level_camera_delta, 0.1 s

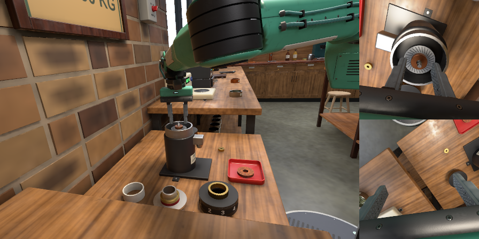R 295 -38 885, 0 100 0, -61 0 -79, 110. L -19 227 677, 0 100 0, -99 0 11, 42. Camera 429, -2 32 95, 100 6 0

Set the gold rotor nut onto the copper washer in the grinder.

R500500500500500500500 L511471508500478500500
